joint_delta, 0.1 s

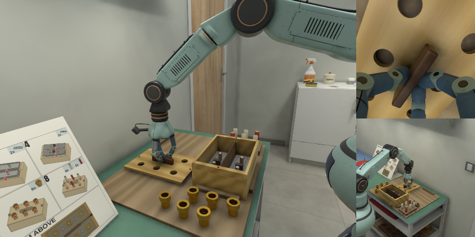R joints -27 59 68 -3 48 103, 555 291 44, 0 0 -100, 28 -96 0, 7, tips 0 -16 145, 5 8 142, -6 8 142. Torso joints 314. Base. Camera 42 701 399, 68 -66 -30, -71 -71 -5

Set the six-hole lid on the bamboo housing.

R499487505500508500506t500527483i483480484m517480484 B500500500
